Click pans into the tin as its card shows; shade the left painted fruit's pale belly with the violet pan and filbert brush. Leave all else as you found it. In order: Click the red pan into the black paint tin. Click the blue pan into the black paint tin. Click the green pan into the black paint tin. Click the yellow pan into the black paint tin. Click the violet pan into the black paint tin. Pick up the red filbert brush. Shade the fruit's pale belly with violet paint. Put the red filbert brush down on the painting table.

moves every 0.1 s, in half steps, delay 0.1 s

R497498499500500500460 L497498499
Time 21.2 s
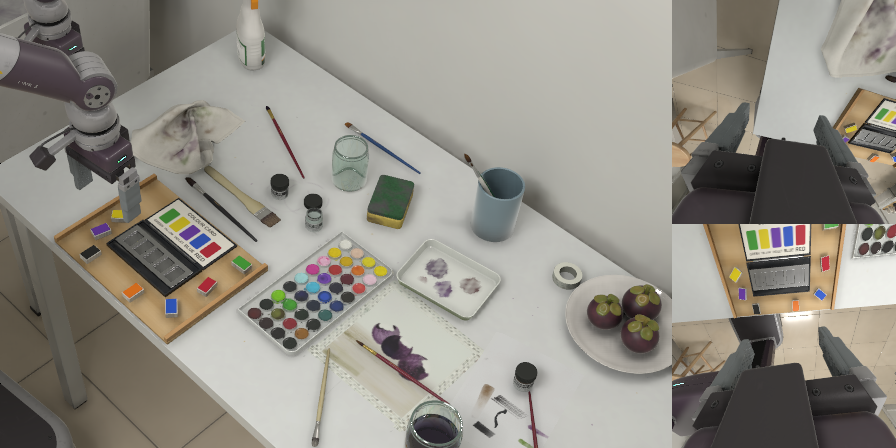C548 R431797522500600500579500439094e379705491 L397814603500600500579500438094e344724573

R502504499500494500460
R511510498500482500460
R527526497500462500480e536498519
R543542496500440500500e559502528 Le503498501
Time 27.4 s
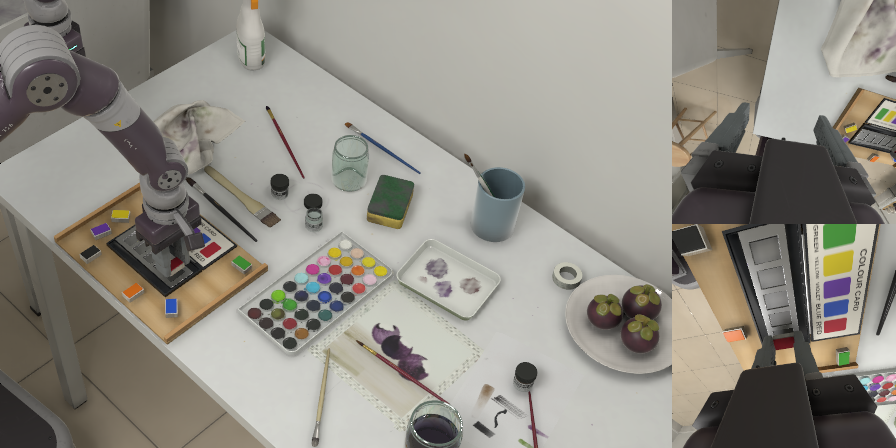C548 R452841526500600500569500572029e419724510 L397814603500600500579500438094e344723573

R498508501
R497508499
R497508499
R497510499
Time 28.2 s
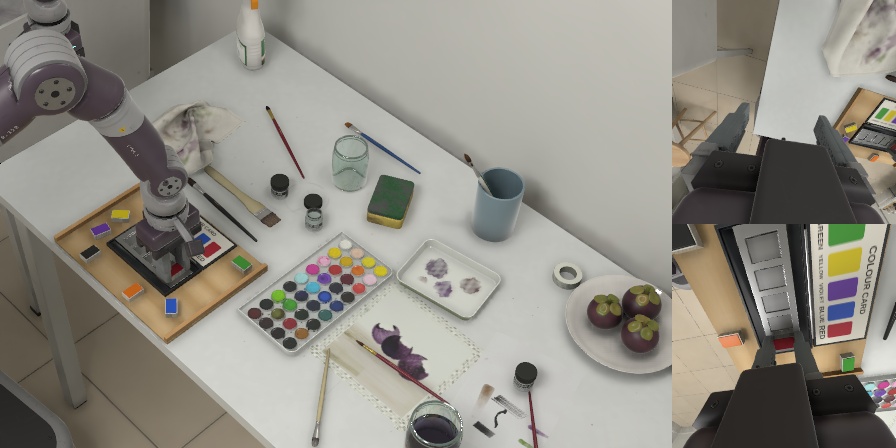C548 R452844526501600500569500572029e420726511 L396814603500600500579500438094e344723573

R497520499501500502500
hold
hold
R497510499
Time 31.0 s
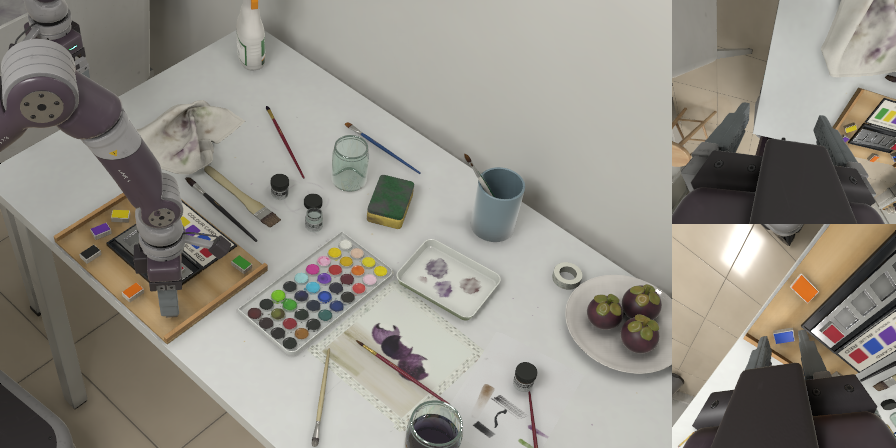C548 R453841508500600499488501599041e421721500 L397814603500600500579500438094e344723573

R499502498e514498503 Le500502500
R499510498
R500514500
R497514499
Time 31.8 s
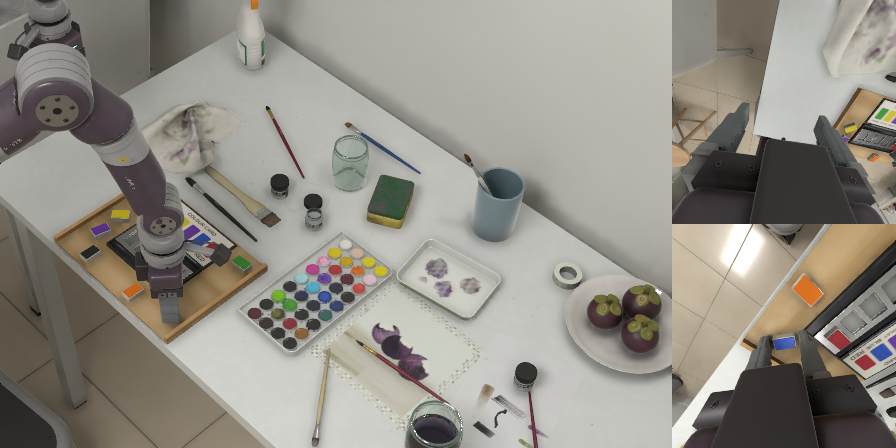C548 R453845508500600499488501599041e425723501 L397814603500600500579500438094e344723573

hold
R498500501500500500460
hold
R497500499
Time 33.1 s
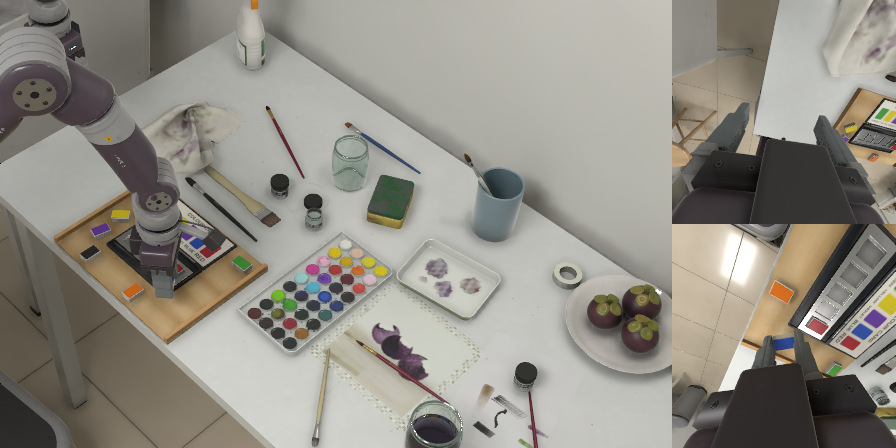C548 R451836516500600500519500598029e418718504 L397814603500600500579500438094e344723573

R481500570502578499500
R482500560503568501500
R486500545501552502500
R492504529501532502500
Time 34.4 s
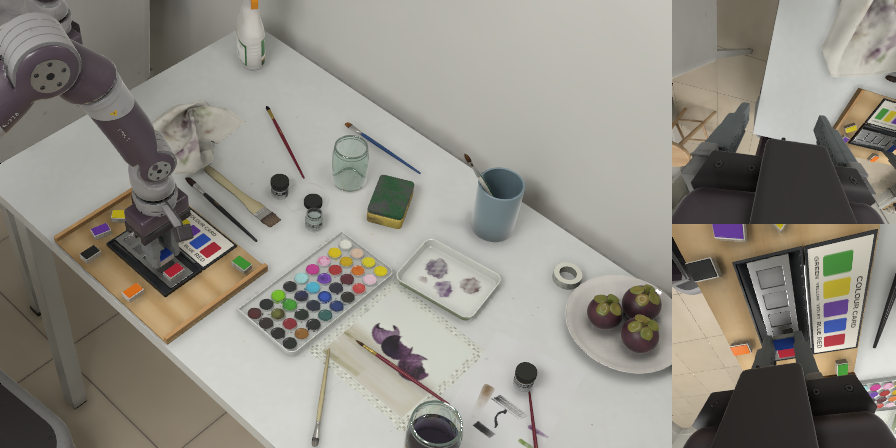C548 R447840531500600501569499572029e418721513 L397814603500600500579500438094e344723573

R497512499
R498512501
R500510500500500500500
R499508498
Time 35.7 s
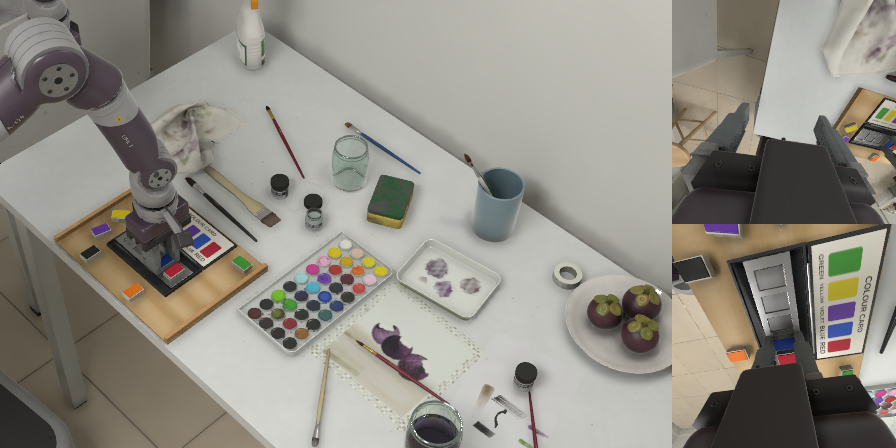C548 R447844531500600500569500572029e420724515 L396814603500600500579500438094e344724573

R497502499500500500510
R497500499500500500507
hold
hold
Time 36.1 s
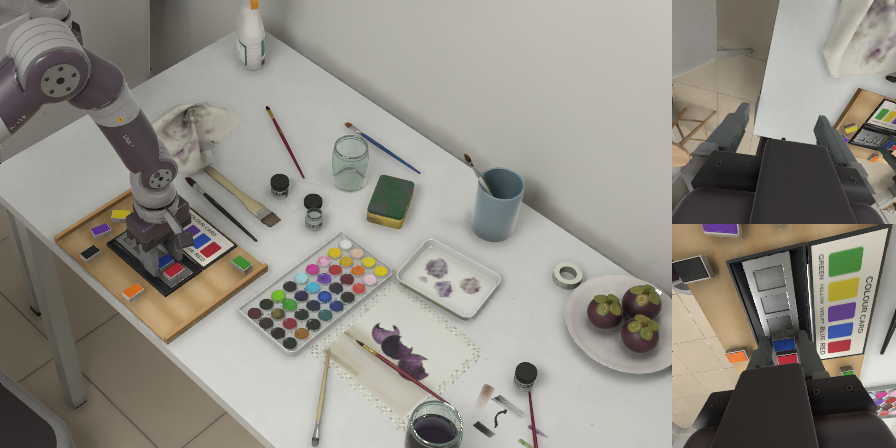C548 R447845531500600500569500572036e420724515 L397814604500600500579500438094e344724573

R497494499500500500500
R498482501
R500470500500502500500
R504460499500508500500
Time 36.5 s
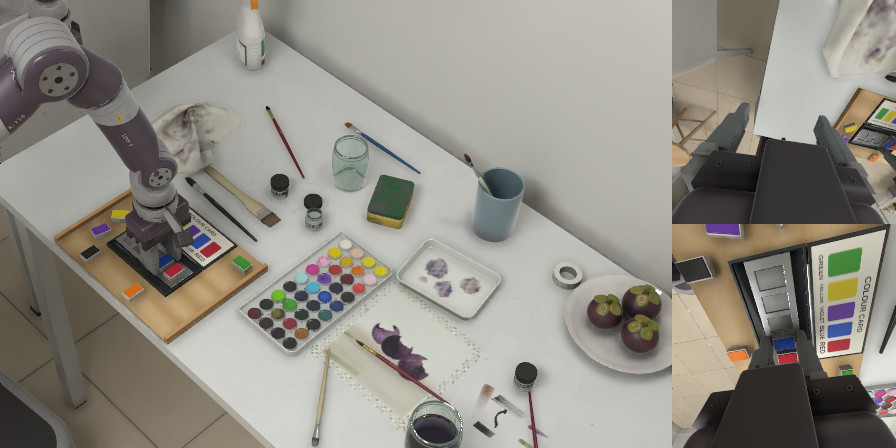C548 R447842531500600500569500572036e418722514 L397814603500600500579500438094e344723573

R512458500500518500500
R526472500500538500500
R543490500500558500500
R559500502500578500500
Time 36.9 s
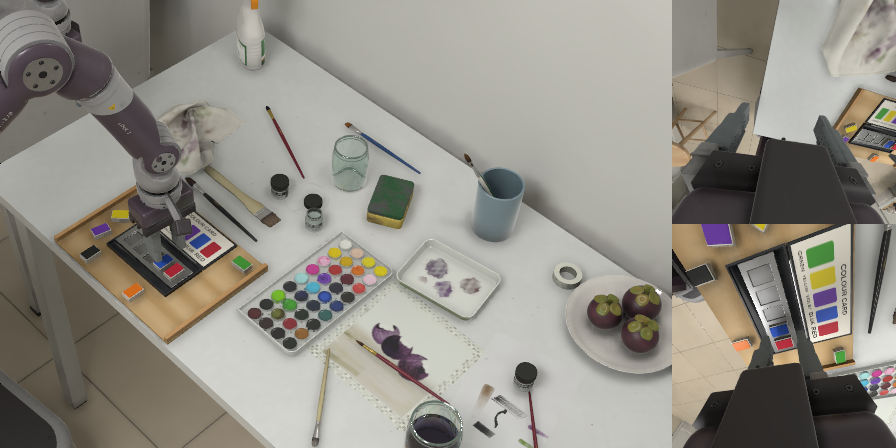C548 R451835531500600500583500556036e418720512 L396814603500600500579500438094e344723573

R569502503500592500500
R570500502500596500500
R570500502500596500500
R565500501499588498500
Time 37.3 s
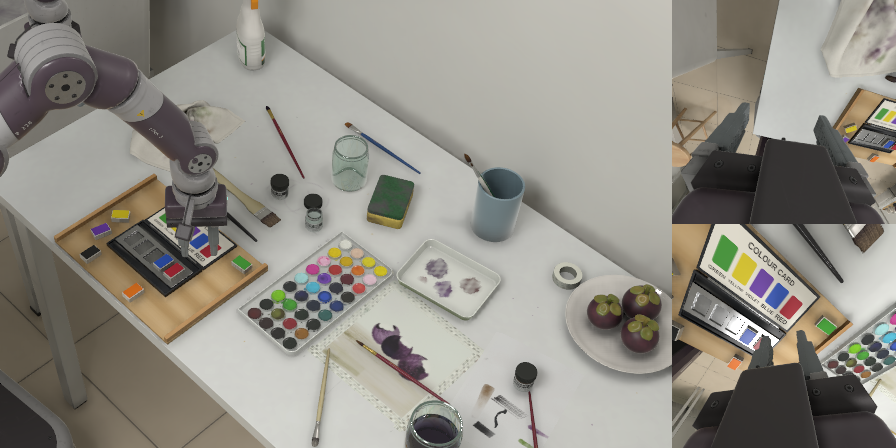C548 R466836531499600500600501492036e426726512 L397814603500600500579500438094e344723573

R553502501499576498500
R542500502499560498500
R532500501499546498500
R519506500501528497500
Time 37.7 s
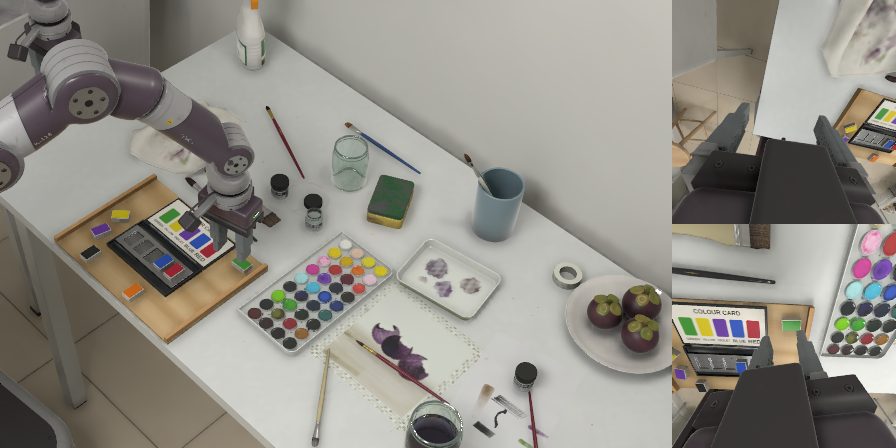C548 R478837532499600500582501443036e431731512 L397814603500600500579500438094e344723572

R507510500502512499500
R500510500
R498510501
R497508499
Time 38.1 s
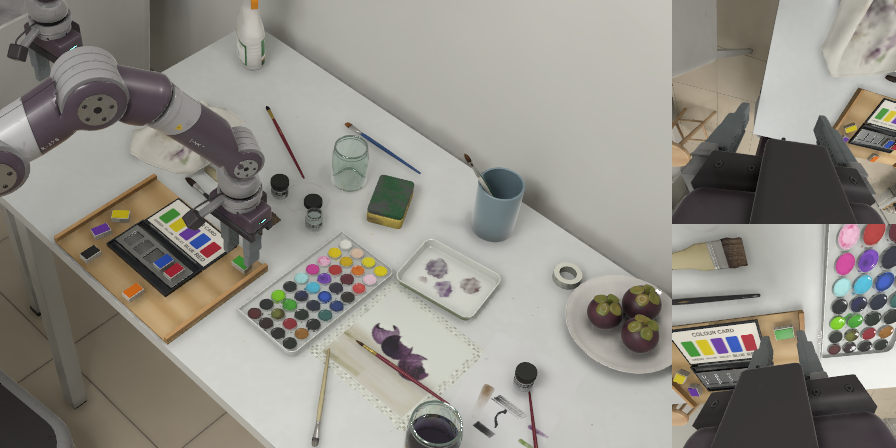C548 R480839532499600500576501435036e433733512 L397814603500600500579500438094e344723573

R497504499
R497502499
hold
hold
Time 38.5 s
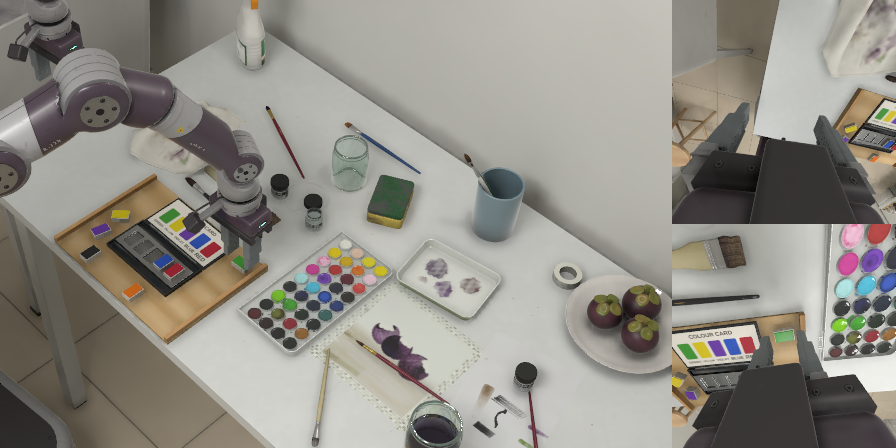C548 R480841532500600500577501436036e433734513 L397814603500600500579500438094e344723573

hold
R496502498
R496508498499500498500
R496514498
R497514499
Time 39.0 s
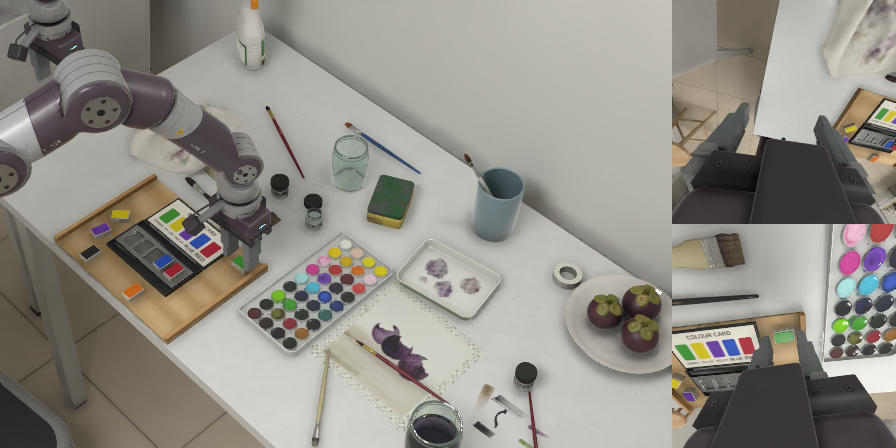C548 R479842532500600500577500436036e434735513 L397814603500600500579500438094e344723573

R498510501
R497506499
R497504499
hold
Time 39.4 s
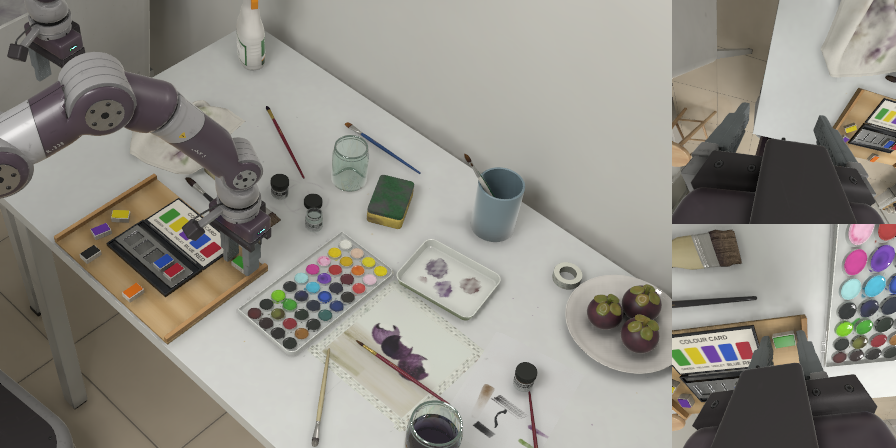C548 R479845532500600500577500436036e434736513 L397814603500600500579500438094e344723573

hold
R497502499500500500464
hold
hold
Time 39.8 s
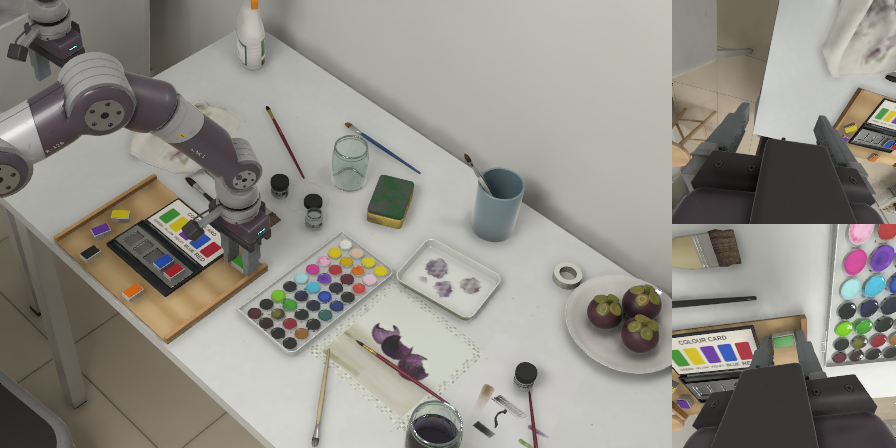C548 R479845532501600500577499436029e434736513 L397814603500600500579500438094e344723573

hold
R497498499
R497486499501500502500
R496468501
R489456502500494500500
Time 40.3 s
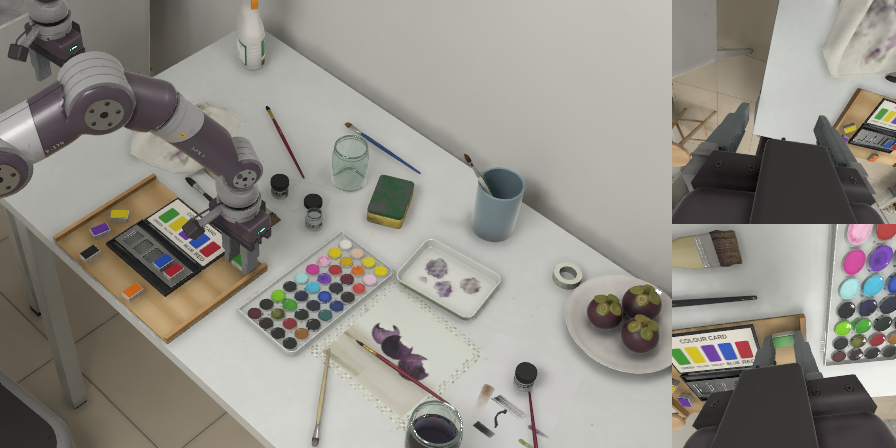C548 R479842532500600500577500436029e433734513 L397814603500600500579500438094e344723573

R479456504500482500500
R457472511500462500500
R435490518500442500500
R413498523498422501500
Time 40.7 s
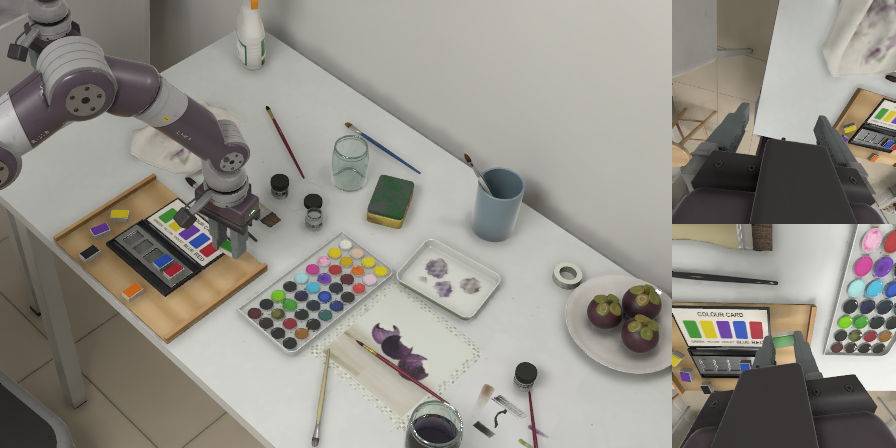C548 R471836534501600500591499458029e427728513 L397814603500600500579500438094e344723573

R396498527498406501500
R390498529501400502500
R390498529501402502500
R402500526501412502500
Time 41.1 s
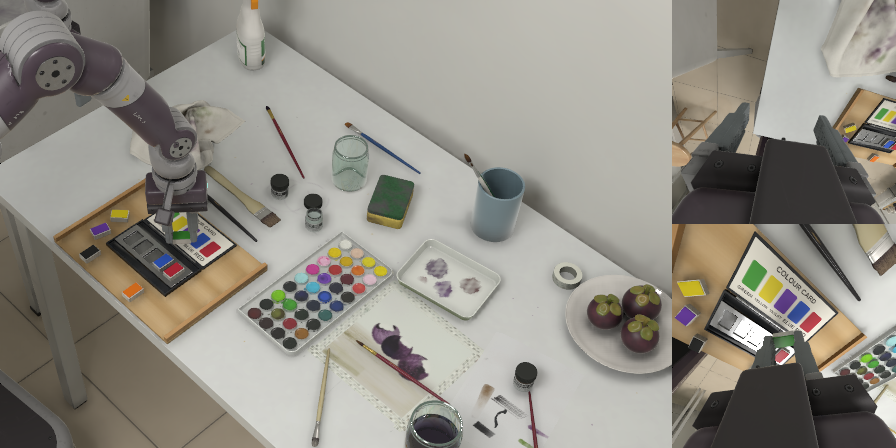C548 R448836540501600500596499528029e415721517 L397814603500600500579500438094e344723573

R418500520499426503500
R436498515499442503500
R451500513501456502500
R469506508501472502500
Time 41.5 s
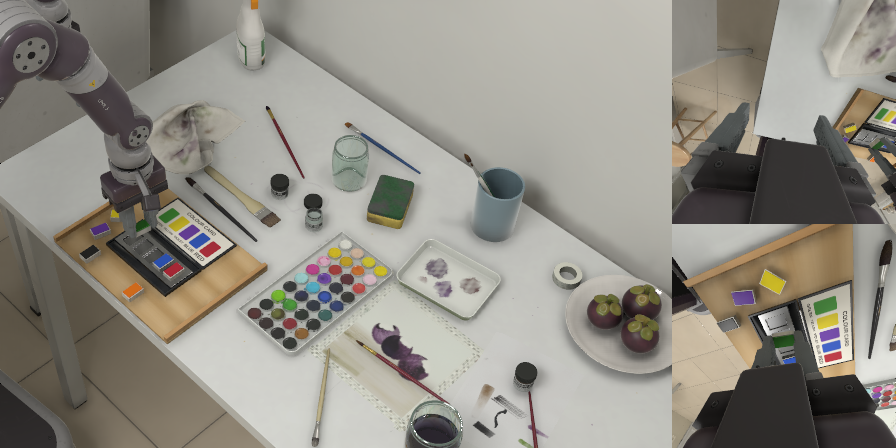C548 R434836544500600500573500568029e408718519 L397814603500600500579500438094e344723573

R485510503500488500500
R494512502500496500500
R497512499
R499508498
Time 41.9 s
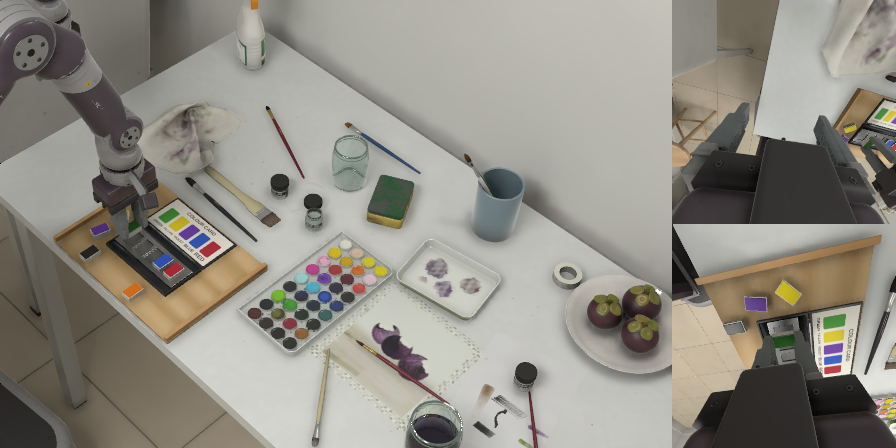C548 R432839544500600500569500572029e408720521 L397814603500600500579500438094e344723573

R499504498
R497502499
hold
hold
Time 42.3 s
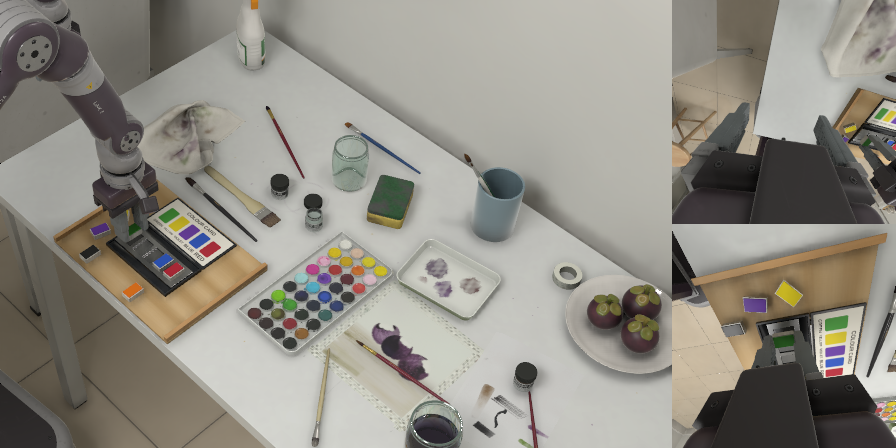C548 R432840544500600500569500572029e409720522 L397814603500600500579500438094e344723573

hold
R498504501500498500500
R498508501500496500500
R498510501
R498510501
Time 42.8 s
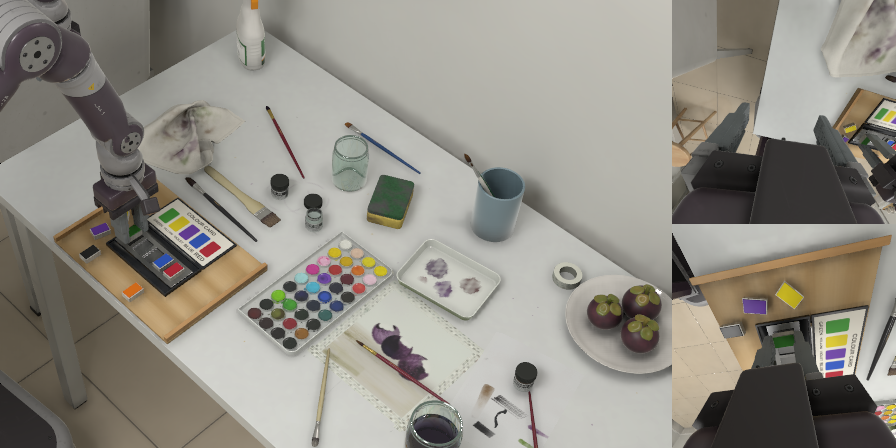C548 R432842544500600500568500574029e410722523 L397814603500600500579500438094e344723573

R498508501
R499506498
R499508498
R499512498
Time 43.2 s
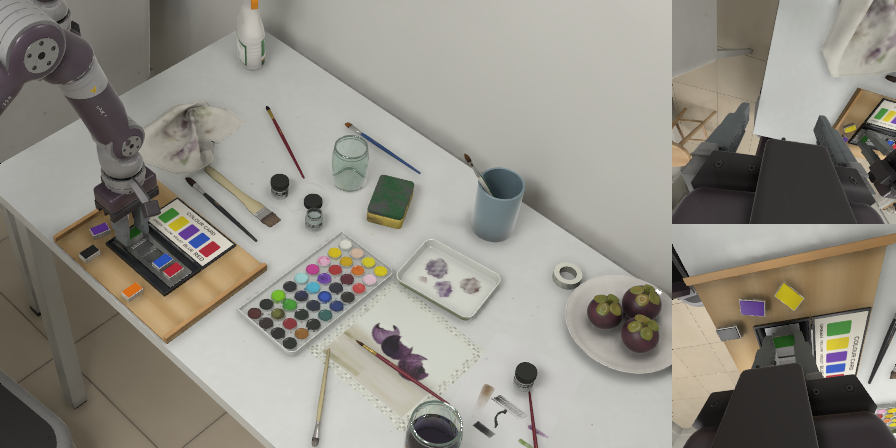C548 R432843545500600500568500573029e410722523 L396814603500600500579500438094e344723573

R499516498
R499520498
hold
hold
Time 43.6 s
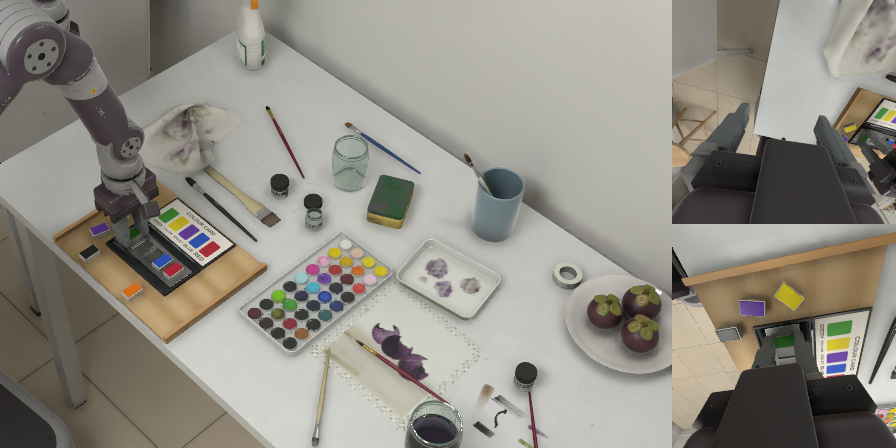C548 R432844544500600500568500573029e411723524 L396814603500600500579500438094e344724573

hold
R499508498
R499502498500500500510
R499500498500500500507
hold
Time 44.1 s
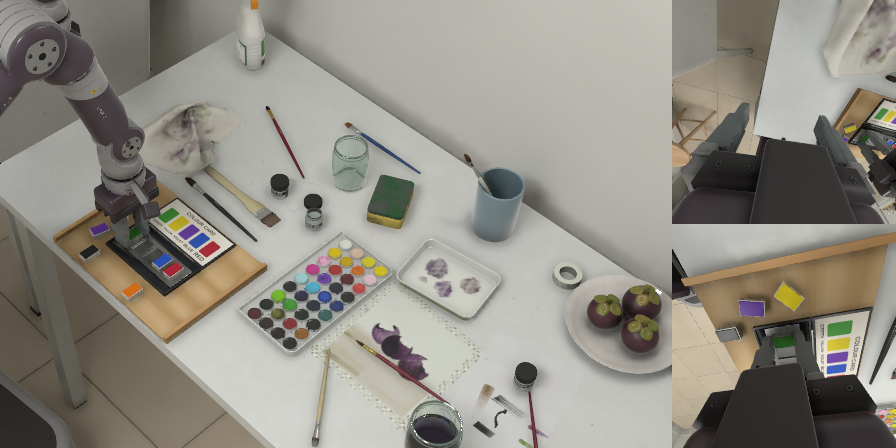C548 R432844545500600500568500573036e411723524 L397814604500600500579500438094e344724573

hold
R497494499
R497482499
R497470499
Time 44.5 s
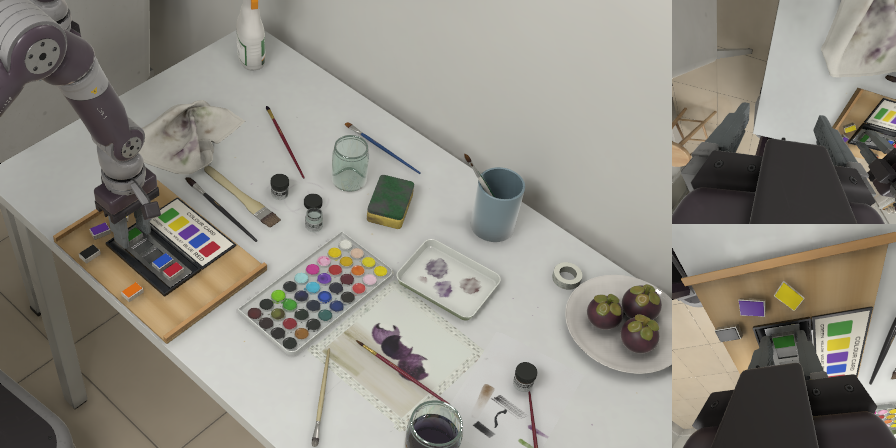C548 R432843544500600500568500573036e410722523 L397814603500600500579500438094e344723573

R495460503500508500500
R492458510500518500500
R485476521500540500500
R479494533500562500500
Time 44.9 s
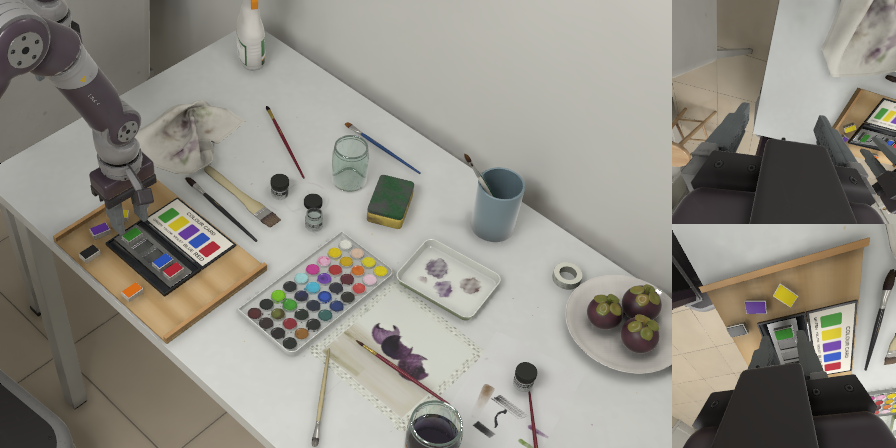C548 R431835547500600500579500562036e405718521 L396814603500600500579500438094e344723573

R476504540500574500500
R477504541500574500500
R478504536500564500500
R483504525501548502500
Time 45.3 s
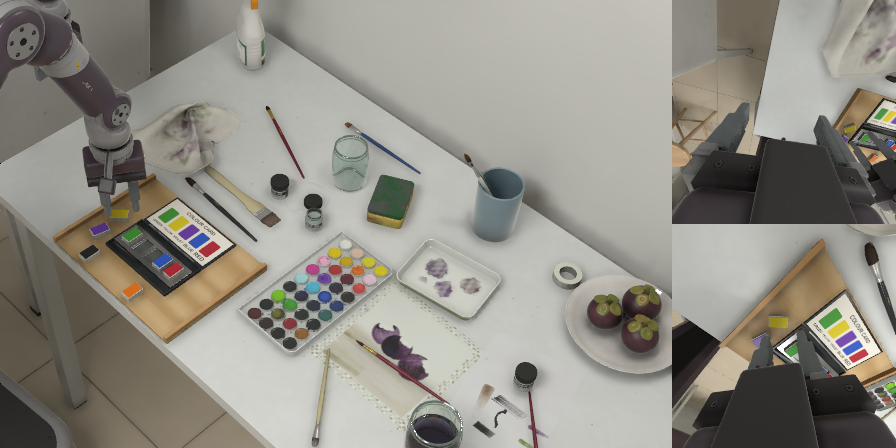C548 R426837555500600499599500514036e403719526 L397814603500600500579500438094e344723573

R490506514503530501500
R494512506502514499500
R496512501500504500500
R497510499
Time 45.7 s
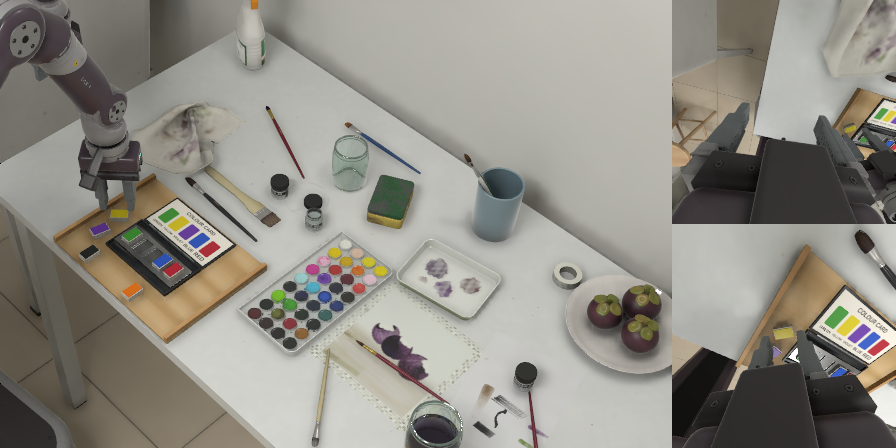C548 R424839557500600500600500500036e403721528 L396814603500600500579500438094e344723573

R500508500
R500506500
hold
hold
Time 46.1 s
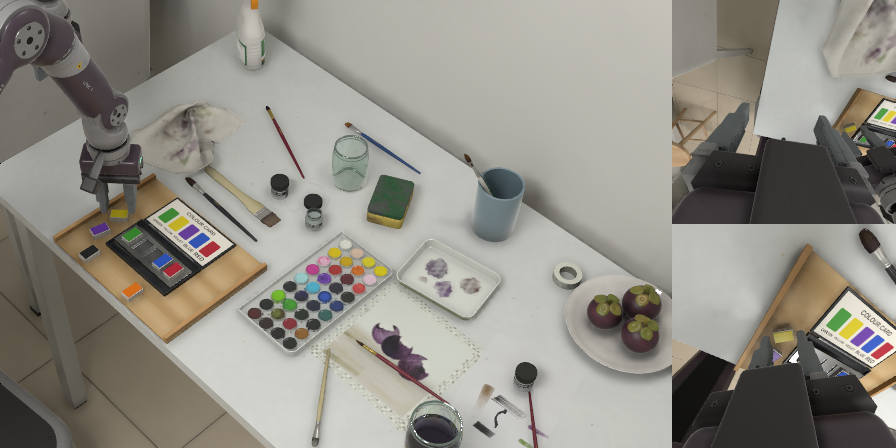C548 R425840558500600500600500500036e404722529 L396814603500600500579500438094e344723573

hold
R497506499
R496512498
R499514498
R499514498
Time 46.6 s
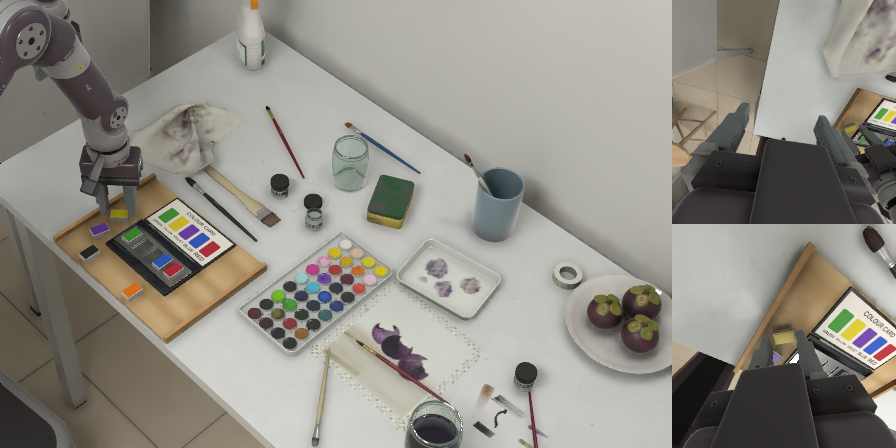C548 R424842557500600500600500500036e405724530 L396814603500600500579500438094e344723573

R499512498
R497508499
R497504499
R499502498
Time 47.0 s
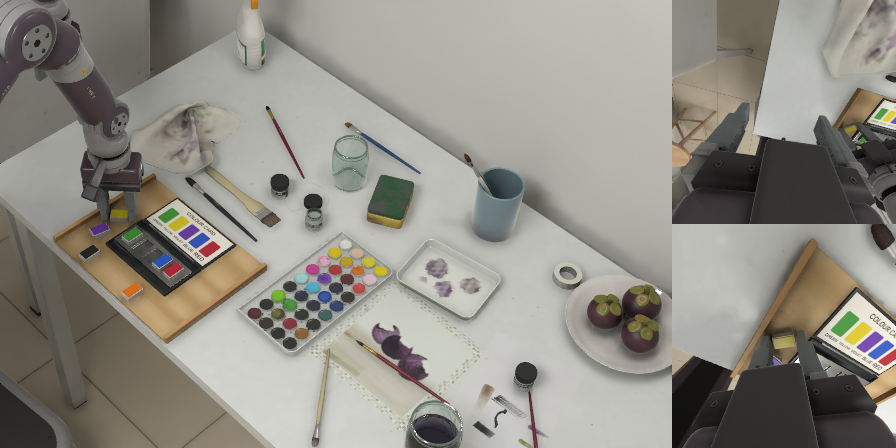C548 R424845557500600500600500500036e405725531 L396814603500600500579500438094e344723573

hold
R500500500500500500464
hold
hold
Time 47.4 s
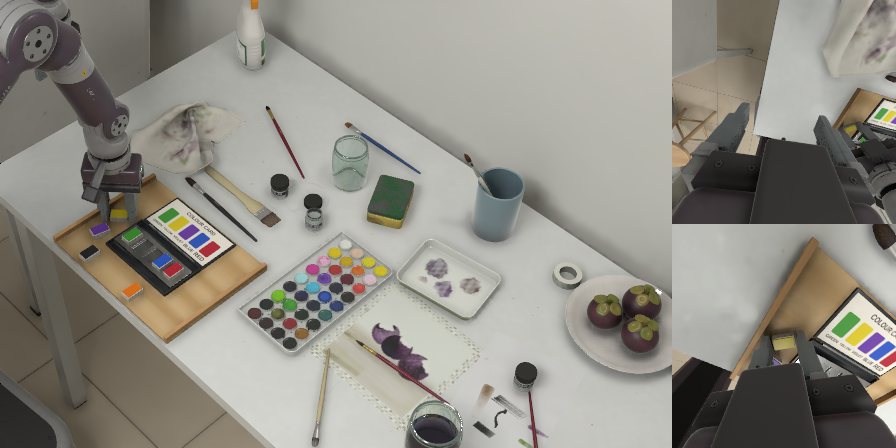C548 R425845557500600500600500500029e406725532 L396814603500600500579500438094e344723573

hold
R497494499
R497482499
R499468498500498500500
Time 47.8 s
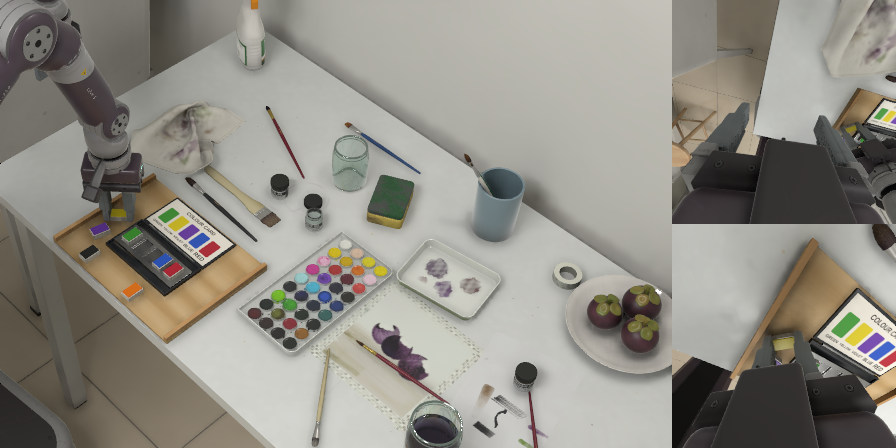C548 R424844557500600500600500500029e405724531 L397814603500600500579500438094e344723573

R502458492500492500500
R509458485500482500500
R519474471500462500500
R530490454500440500500
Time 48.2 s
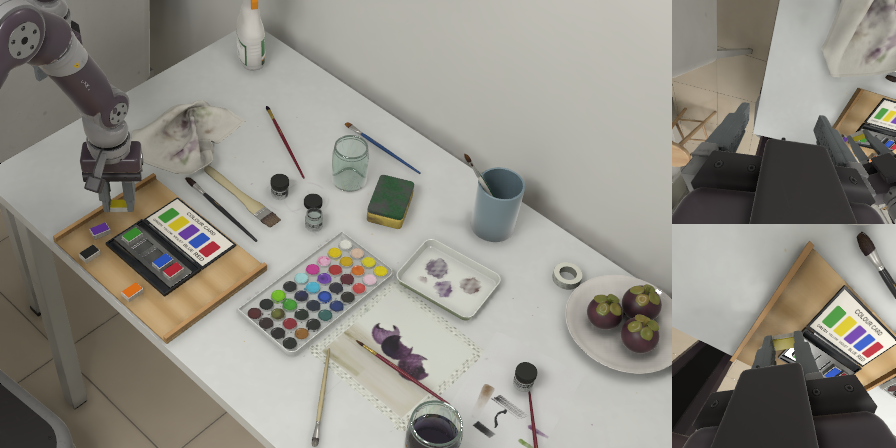C548 R427836554500600501599500516029e404719525 L396814603500600500579500438094e344723573

R536498445500430500500
R538500444499428498500
R532500453499438498500
R524500463499452498500
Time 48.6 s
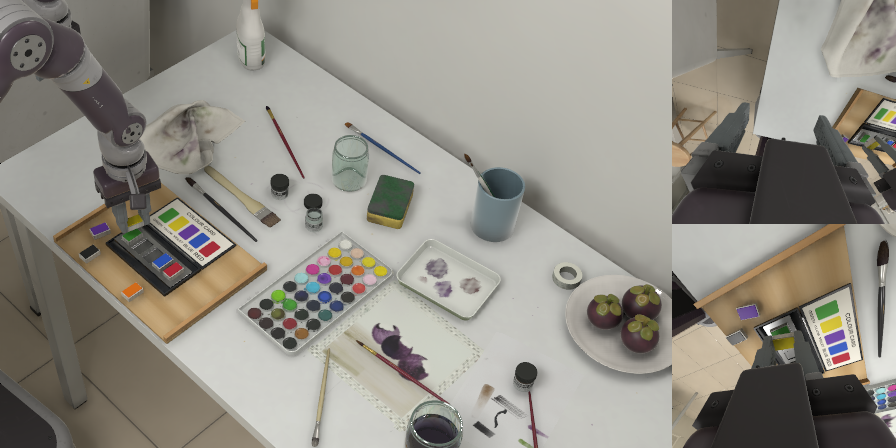C548 R435837543499600501579500561029e408719519 L397814603500600500579500438094e344723573

R514506477499470498500
R505512490499486498500
R501512497e514506510 Le501502502
R500510500
